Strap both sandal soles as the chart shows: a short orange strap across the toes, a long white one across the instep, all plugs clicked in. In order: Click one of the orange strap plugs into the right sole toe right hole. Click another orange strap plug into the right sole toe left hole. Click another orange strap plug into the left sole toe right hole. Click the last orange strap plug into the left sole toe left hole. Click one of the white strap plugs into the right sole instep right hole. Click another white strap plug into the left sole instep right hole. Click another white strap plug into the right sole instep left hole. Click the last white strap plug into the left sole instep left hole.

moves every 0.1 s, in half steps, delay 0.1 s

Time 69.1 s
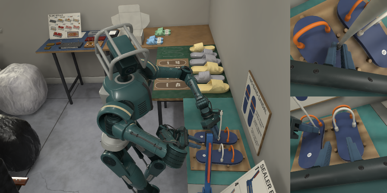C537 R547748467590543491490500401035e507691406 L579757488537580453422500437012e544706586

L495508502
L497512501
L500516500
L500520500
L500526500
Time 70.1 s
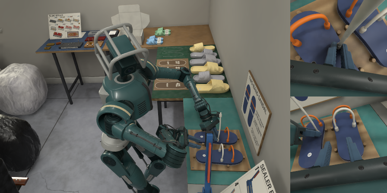C537 R547747467590542491490500401035e507691406 L578762488539578452422500437012e542709587

R503502499500500500500
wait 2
L501518503
L501510503
L501500503
L501494503
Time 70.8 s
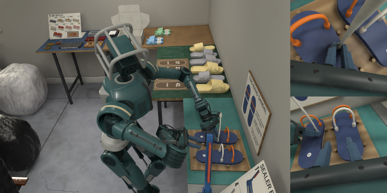C537 R547748467590542491490500401035e507691406 L578762488538579452422500437012e542708586

L501492503
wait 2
L502498501
hold
L502500501
L502504501501500498507
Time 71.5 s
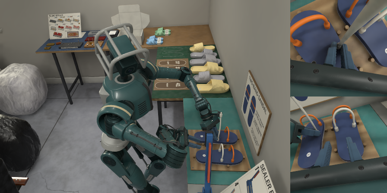C537 R547747467590542491490500401035e507691406 L578761489537580453422499437012e543708586

hold
L502506501500500500515
R499500502
R500498504504500500500 L498504499500500500509
R500490511516496497500
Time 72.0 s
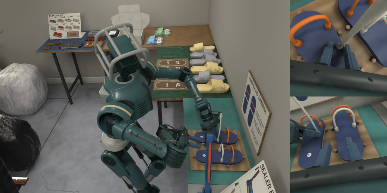C537 R547747468590542491490500401035e507691406 L578762489537580453422499437030e543708586

R503482516529494498500 L497500501
R504474523544490497500 L496490509
R506468530555488495500 L494478521
R503464531561488497500e459500455 L492460544
R504464529565488499500e457506456 L489450564502500501500e484460560
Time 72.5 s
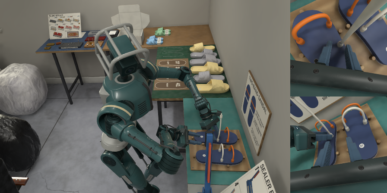C537 R548742473591540509496531405035e502691398 L577760491537580453422500437030e542707589

R504464529565488499500 L491450580e475454574
R505466526564490500500 L494458590502500501500e462458580
R506466524566490501500 L499468600e450460582
R507468522568492502500 L502478603502500501500e442460581
R506470517569492504500 L506486605
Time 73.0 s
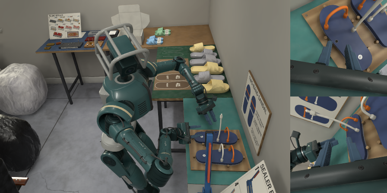C537 R550732481588524541503583445035e488697387 L575747515537581454422500437030e530694612

R509470516569494504500 L511494602502500501500
R510472514569496504500 L520506595
R510472512569498504500e473560509 L526514584502500501500
R511474511570500507500e478560518 L524516560
R511476511570502507500e484564526 L518516537502500501500
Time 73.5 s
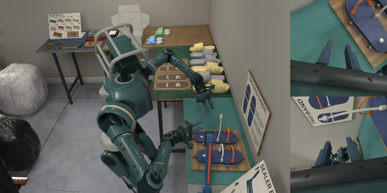C537 R552724485586498551500600505035e479713388 L579747540537581455422500437030e517688624

R512480507571504505500e487566534 L511510517
R513482505570506502500e493564540
R516484504570508502500e498560546 L500500500
R518486503567508504500
R519488501566508501500
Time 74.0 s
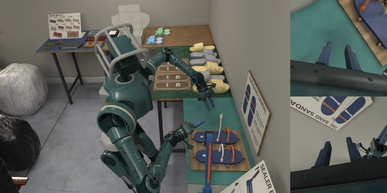C537 R556719487589473537497577564035e478729399 L581749543536582455422500437030e516688625

R520492499566510501500
R522496498566512501500e509548567
R527496497565512499500
R527498495559512496500
R526502495553510496500
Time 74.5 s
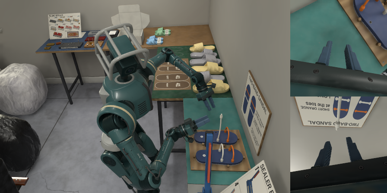C537 R561717487591460511503532595035e479739413 L580749543536582455422500437030e516688625

R518502496542508496500
R511502498527506497500
R505502498513502500500
R503500499
R500500500500500500500
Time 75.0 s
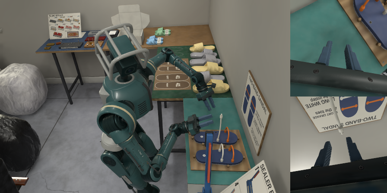C537 R566717487590457491510500600035e480744425 L580749543536582455422500437030e516688625

hold
hold
R506500502
R509500504497500501500
R519502507495500502500
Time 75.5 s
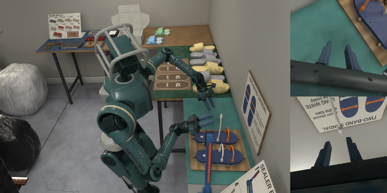C537 R566717487590457491510500600035e480744425 L580749543536582455422500437030e516688625

R525504507494500504500
R532504506496500505500e521490506
R535504503496500505500
R534502500
R530502499497500501500
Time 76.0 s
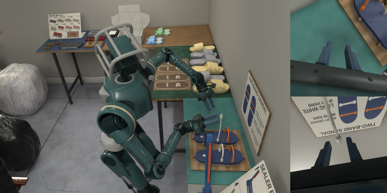C537 R575718488591460493510505599035e485742428 L580749543536582455422500437030e516688625

R522502498
R515502499
hold
hold
R500500500500500500464
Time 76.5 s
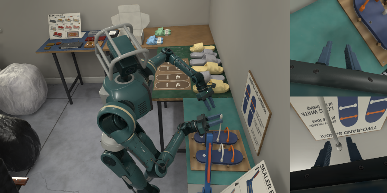C537 R579718488591460493510506599035e487741428 L580749543536582455422500437030e516688625

hold
hold
hold
hold
hold
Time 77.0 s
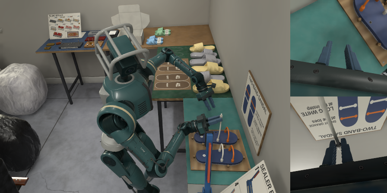C537 R579718488591460493510506599012e487741428 L580749543536582455422500437030e516688625

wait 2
R500500506491500501500
R503502514477500504500
R505504527461498507500
R507506539445496509500e517480483
R507508543436496512500e522474481
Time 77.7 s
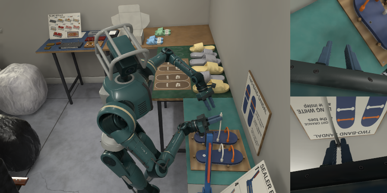C537 R579719491592462500509522597011e488740427 L580749543536582455422500437030e516688625

R508512546431498513500e523472483
R507516543429498512500e526472486
R506520541430496510500e529468485
R507524539430496510500e531462486
R506528534427496511500e535458492
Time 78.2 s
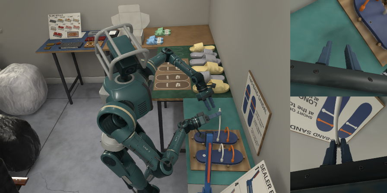C537 R581723502595478521503575566011e495733423 L580749543536582455422500437030e516688625

R505530532427496511500e538454495
R505532527428496509500e539450498
R502534522428496509500e541446505
R502538518428496509500e540444508
R502540511428496509500e539444515
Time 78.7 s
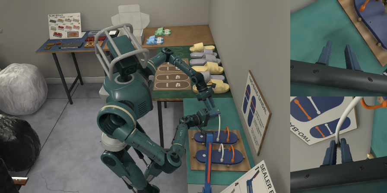C537 R582731510595504531494600505011e505720422 L580749543536582455422500437030e516688625

R502540505428498509500e537444520
R499540502426496509500e534444523
R497540497426496509500e530448528
R497540490426496509500e527452531
R497538486427496507500e523456534
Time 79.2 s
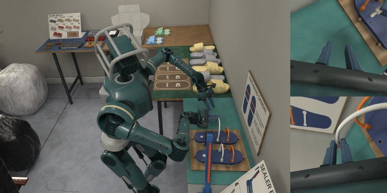C537 R582743510593531520488576436011e515703430 L580749543536582455422500437030e516688625

R494536481427496507500e521456536
R494536476429496508500
R493532472431498506500
R493528472436498506500
R496520477451498505500
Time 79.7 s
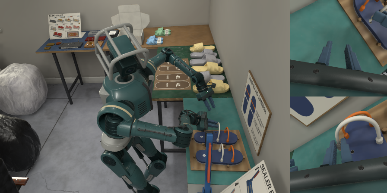C537 R581752505591542501488526404011e519696438 L580749543536582455422500437030e516688625

R497512484469498503500
R498506493485498501500
R498502499
hold
hold
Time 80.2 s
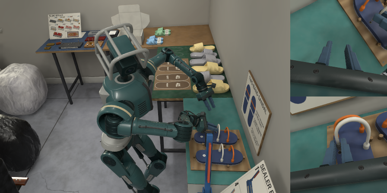C537 R580755501590542491490500401012e520694442 L580749543536582455422500437030e516688625

R499502502
R499506504
R498510506
R498514506
R499516502
R500518500
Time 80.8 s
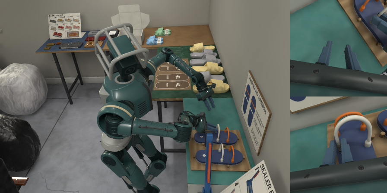C537 R580757502590542491490500401012e520695443 L580749543536582455422500437030e516688625

R500524500
R500528500499500502500
R500528500
R501530498
hold
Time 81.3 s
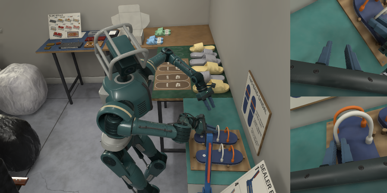C537 R580760502591540490490500401012e519698444 L580749543536582455422500437030e516688625

hold
hold
R501514498
R501506498
R501498498
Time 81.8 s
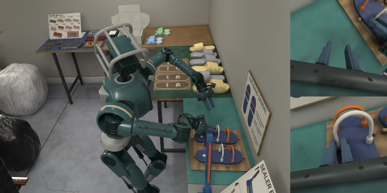C537 R580760502591541491490500401012e519698444 L580749543536582455422500437030e516688625

R501490498
R500488500
R500492500
hold
hold
R500502500 L500494500
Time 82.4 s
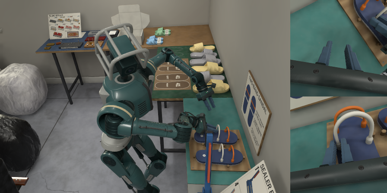C537 R580758502590542491490500401012e519697443 L580749543536582455422500437030e516688625

R500504500500500500506 L500486500
R500506500 L500472500
R500506500500500500519 L500462500
R500506500 L500458500
R500504500500500500514 L500460500
